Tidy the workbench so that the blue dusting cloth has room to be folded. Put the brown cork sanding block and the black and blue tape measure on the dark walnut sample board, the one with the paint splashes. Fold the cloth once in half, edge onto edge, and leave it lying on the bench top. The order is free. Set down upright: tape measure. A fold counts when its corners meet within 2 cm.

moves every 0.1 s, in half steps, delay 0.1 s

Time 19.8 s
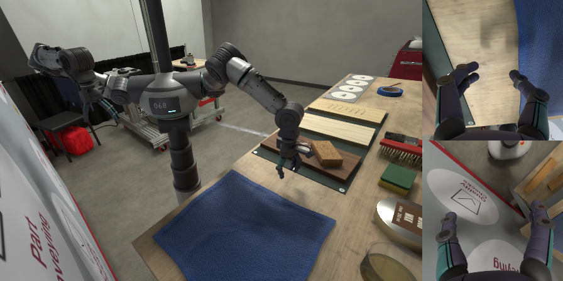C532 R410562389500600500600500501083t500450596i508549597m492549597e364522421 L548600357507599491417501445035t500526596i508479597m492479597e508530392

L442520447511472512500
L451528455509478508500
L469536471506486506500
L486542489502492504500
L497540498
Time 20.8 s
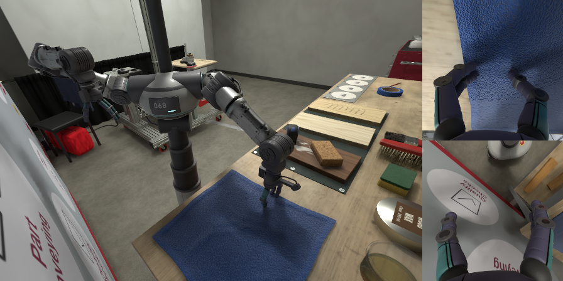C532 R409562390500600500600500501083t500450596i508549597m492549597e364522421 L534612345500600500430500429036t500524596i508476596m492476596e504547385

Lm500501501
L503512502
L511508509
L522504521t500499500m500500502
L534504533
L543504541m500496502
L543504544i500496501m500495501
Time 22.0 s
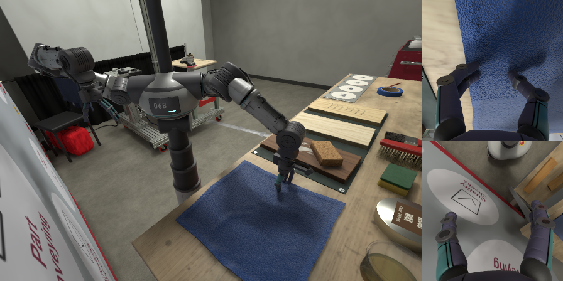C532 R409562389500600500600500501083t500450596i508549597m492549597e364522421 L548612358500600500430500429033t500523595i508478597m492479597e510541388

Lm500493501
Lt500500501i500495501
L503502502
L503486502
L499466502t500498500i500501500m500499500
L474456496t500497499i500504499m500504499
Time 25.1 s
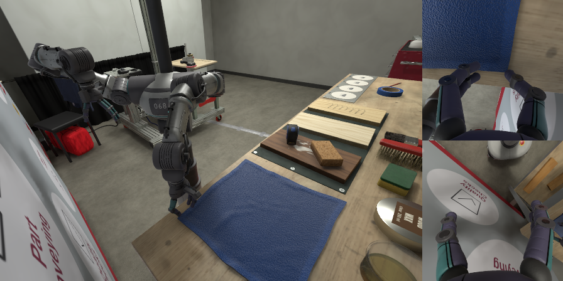C532 R410562389500600500600500501083t500450596i508549597m492549597e364522421 L476608335504600498434501425028t500520596i508480597m492480597e482546388

L502516501
hold
hold
Lt500499500i500502500m500501500
Lt500495500i500505500m500505500
hold
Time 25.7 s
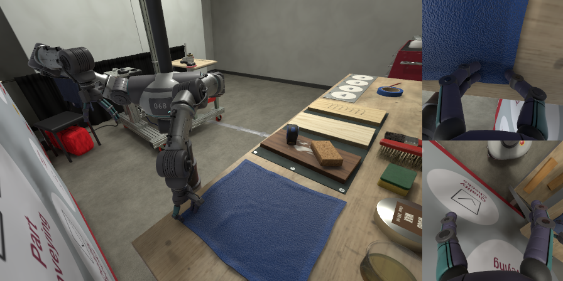C532 R409562389500600500600500501083t500450596i508549597m492549597e364522422 L477612335505600497434501425028t500520596i508481597m492481596e483549387

Li500506500
Lt500495500i500506499m500504500
Lm500504500
Lt500496500i500506499m500504500
Lt500496500i500505500m500504500
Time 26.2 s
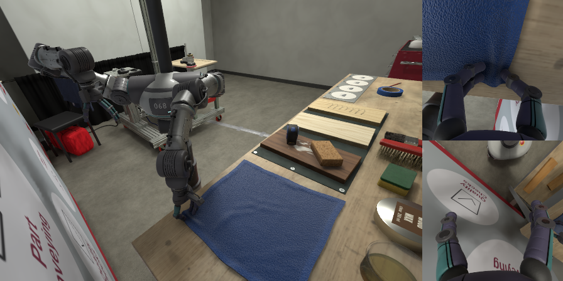C532 R410562389500600500600500501083t500450596i508549597m492549597e364522421 L477612335505600497434501425017t500515596i508486597m492485596e483549387

Lt500496500m500504500
Lt500496500i500504500
Lt500496500i500505500m500504501
Lt500496500i500505500
Lt500495500i500506499m500504500
Lt500495500i500506499m500505500
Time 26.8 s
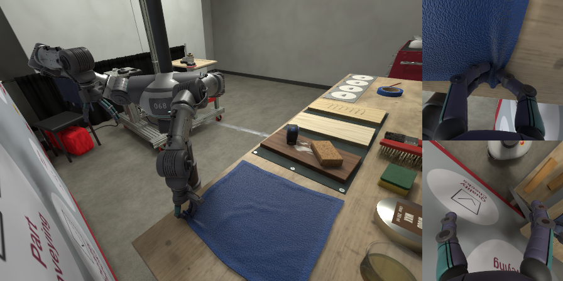C532 R410562389500600500600500501083t500450596i508549597m492549597e364522422 L477612335505600497434501425007t500509596i508491597m492490597e483549387

Lt500495500i500507499m500506500
hold
Lt500499499i500507499m500503499
Li500508499m500502499
Lt500494498i500505498m500506498
Lt500489496i500507496m500509497
L497504501t500486494i500509495m500511496
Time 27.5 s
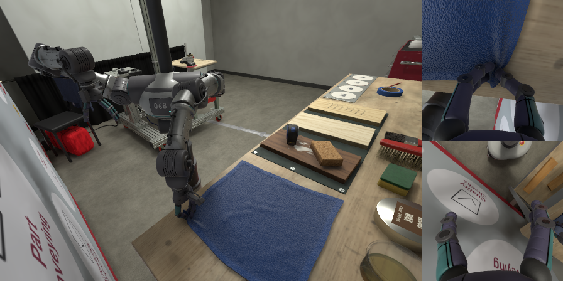C532 R410562390500600500600500501083t500450596i508549597m492549597e364522421 L477612335505600497434501425002t500508597i508496598m492493597e483548387

L501492503i500510495
L505480508
L506472509
L505472508
L502482504
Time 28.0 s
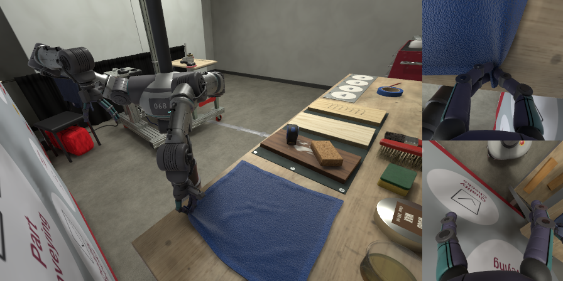C532 R410562389500600500600500501083t500450596i508549597m492549597e364522422 L478607336505600498434501425000t500506597i508495598m492494597e482544388

hold
hold
hold
L513488513
L527478529
L540468549502500501500
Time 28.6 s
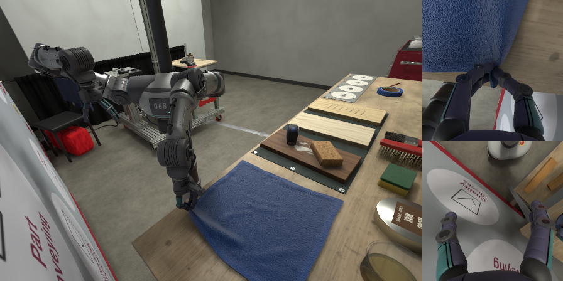C532 R410562389500600500600500501083t500450596i508549597m492549597e364522422 L479605338505600498434501425000t500506597i508495598m492494597e483540389

L550460563503498502500
L557460567
L559464568502498501500
L561476572503498502500
L563492573503498502500
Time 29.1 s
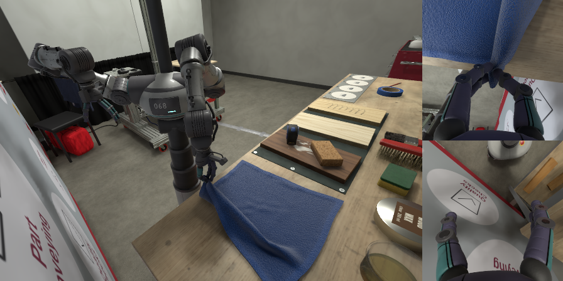C532 R410562389500600500600500501083t500450596i508549597m492549597e364522422 L493595354503600499435501424000t500506597i508495598m492494597e488520399

L563508573
L561522572503498499500
L557532567504498500500
L550536560
L540536549502498501500
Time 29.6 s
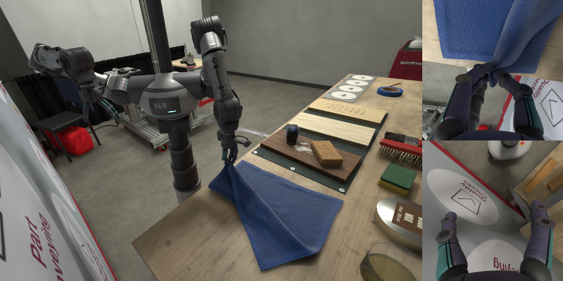C532 R410562389500600500600500501083t500450596i508549597m492549597e364522421 L509597371502600501436502423000t500506597i508495598m492494597e499512406

L532536539
L526532530
L519526522i500510495m500509496
L511516512t500493496i500505496m500505497
Lt500502498i500497498m500497498
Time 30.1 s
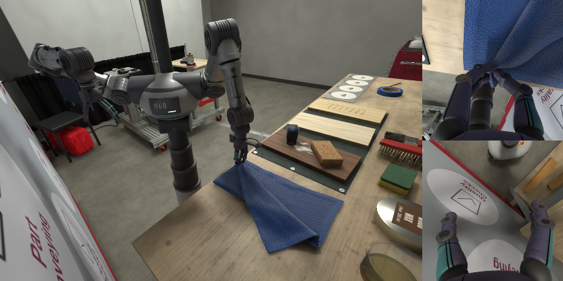C532 R410562389500600500600500501083t500450596i508549597m492549597e364522422 L518607383501600502437503422000t500506597i508495598m492494597e508515404

Lt500508499i500491499m500492499
Lt500509500i500490500m500492500
Lt500508500
Lt500504500i500496500
Lt500501500i500499500m500499500
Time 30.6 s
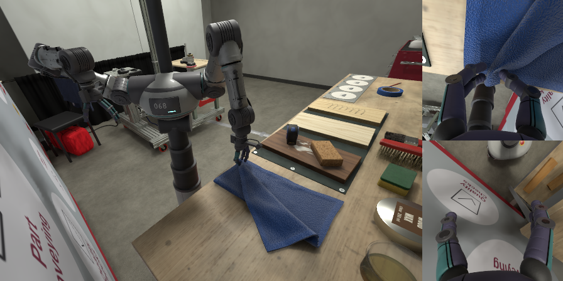C532 R410562389500600500600500501083t500450596i508549597m492549597e364522422 L519608384502600502437503422016t500514596i508487597m492486597e508515404

hold
hold
L500480500t500504500i500496500m500496500
L499462497498502499500t500505500i500495500m500495500
L502454478493510496500
L506456457489516491500
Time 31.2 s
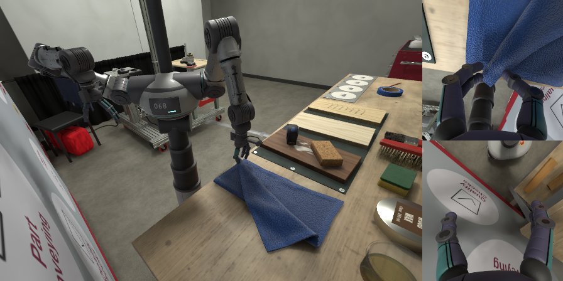C532 R410562389500600500600500501083t500450596i508549597m492549597e364522421 L519604383502600502437503423023t500518596i508483597m492483597e507512407

L509468444486522489500
L509482437482526487500e495504492
L508488434484526485500e497508486
L509490433484526485500
L509492430482526487500
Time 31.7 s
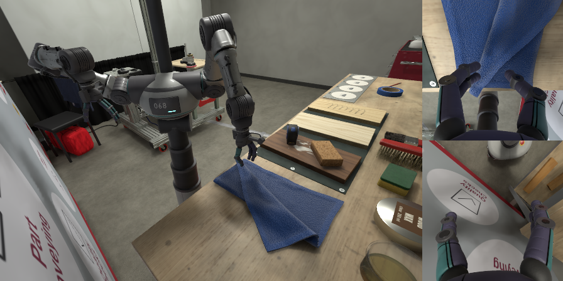C532 R410562389500600500600500501083t500450596i508549597m492549597e364522421 L521596368512598487422501438028t500520596i508481597m492481597e503512407

L508494427482526487500
L509500423482526487500
L508504415481526485500
L509510411482526487500
L508516408484526488500
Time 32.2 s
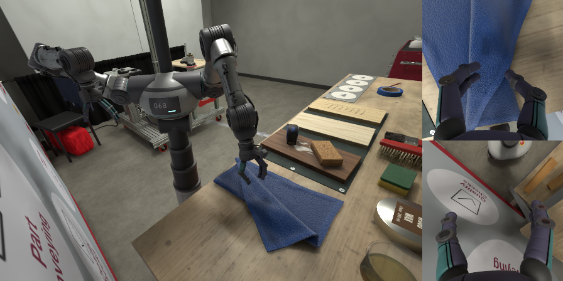C532 R410562389500600500600500501083t500450596i508549597m492549597e364522421 L524596349519593469410503457028t500520596i508481597m492481597e503518400

L508518408484524488500
L507518414484520488500
L506514435488516490500
L503508457493512493500
L501502479
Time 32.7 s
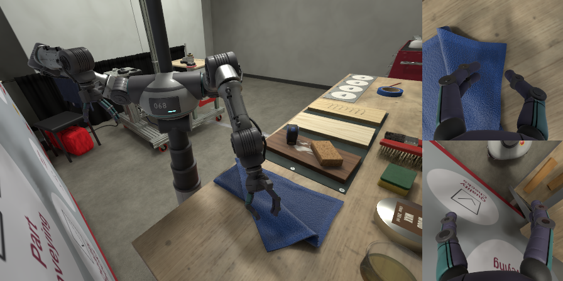C532 R410562389500600500600500501083t500450596i508549597m492549597e364522421 L526600323521584450403511478028t500520596i508481597m492481597e506534390

hold
L500500500
hold
L500502500
L504510493
L509522486
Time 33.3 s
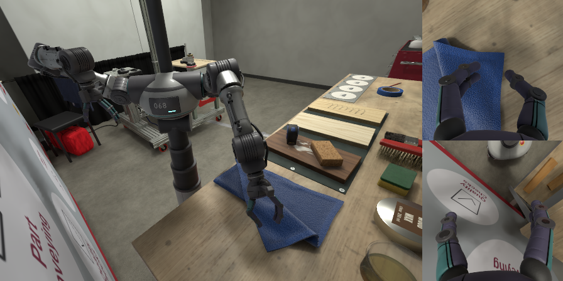C532 R410562389500600500600500501083t500450596i508549597m492549597e364522421 L526601320521583449403512480028t500520596i508481597m492481597e507537389

L513534482500498500500
L513542480
L509540486
L503530495
L500514500
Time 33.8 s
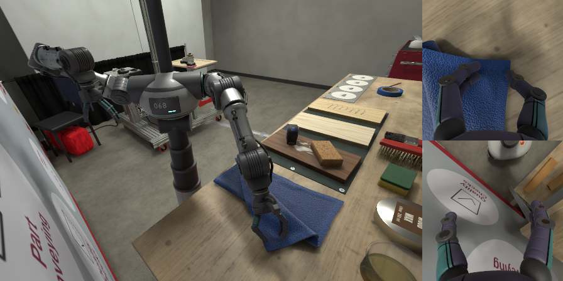C532 R410562389500600500600500501083t500450596i508549597m492549597e364522421 L529609316521584449403512479028t500520596i508481597m492481597e509549386

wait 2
L502502501t500499501i500502500m500502500
Lt500496501i500505500m500505500
L502502501500498500500
Lt500495500i500505500m500505500
L500504500500500500500t500494500i500505500m500505500
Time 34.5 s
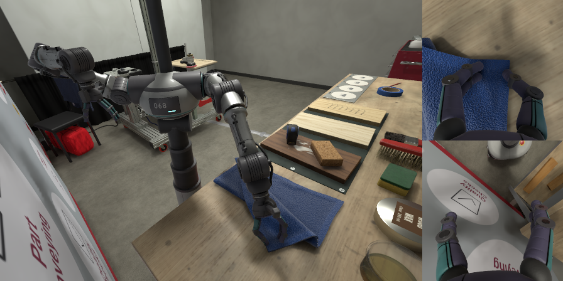C532 R409562389500600500600500501083t500450596i508549597m492549597e364522421 L529612315521583449403511478022t500517596i508484597m492483597e509550385

Lt500494500i500505500m500505500
Lt500495500i500505500m500505500
Lt500495500i500505500m500506500
Lt500495500i500506500
Lt500495500i500506500m500506500
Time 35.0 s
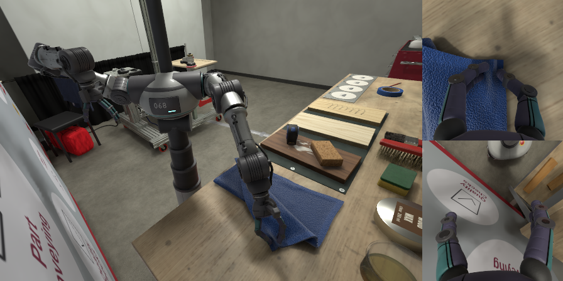C532 R410562390500600500600500501083t500450596i508549597m492549597e364522421 L529612315521583449403512478011t500510596i508490597m492484597e509550385

Lt500495500i500506500m500504500
Lt500494500i500506500m500502500
Lt500494499i500507499m500501499
L500504500t500493499i500508498
Li500506498m500503499
Lt500493496i500509496m500506499
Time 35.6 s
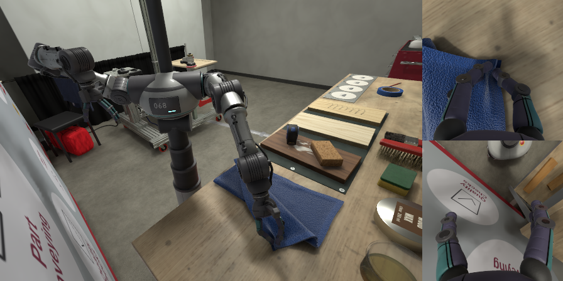C532 R409562389500600500600500501083t500450596i508549597m492549597e364522421 L529612315521583449403512478004t500505598i508494599m492485597e509550385

Lt500488493i500513494m500510498
Li500514493m500511497
L500500500t500488493
L503490502
L508476503t500489494i500513494
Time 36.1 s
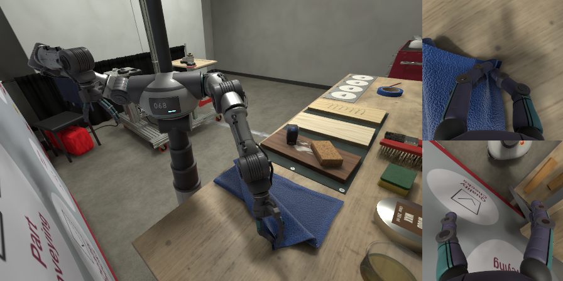C532 R410562389500600500600500501083t500450596i508549597m492549597e364522421 L529611315521583449403512478000t500503596i508494599m492490596e509551385

L508470503
L508472503
L506484502
L502494501
hold
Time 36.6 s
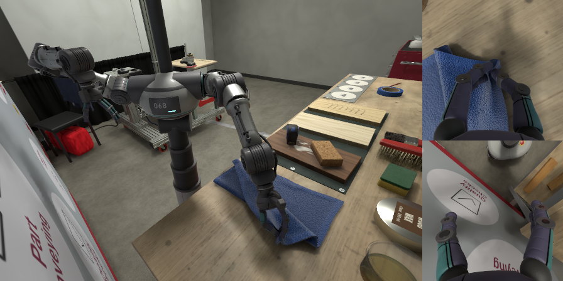C532 R410562389500600500600500501083t500450596i508549597m492549597e364522421 L531606316521583449403511478000t500503596i508495599m492490596e510546386

hold
L510490506501494498500
L524478515500488496500
L538466522499480494500
L549460527500472493500
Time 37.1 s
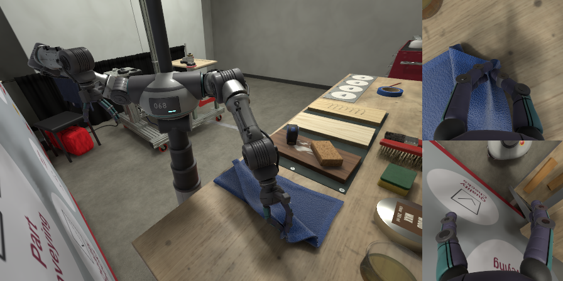C532 R410562389500600500600500501083t500450596i508549597m492549597e364522421 L535602318526583450405513472000t500503596i508495599m492490596e510543387

L556458531499468490500
L559460530499468490500
L563472531499468490500
L565488532502468489500
L567508533501468491500
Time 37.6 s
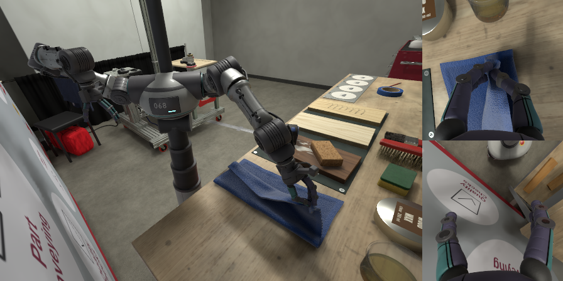C532 R410562389500600500600500501083t500450596i508549597m492549597e364522421 L551593326547579461419521445000t500503596i508495599m492490596e508537389

L569524534499468490500
L565534532499472490500
L557540529500478493500
L547540523500486496500
L536538518
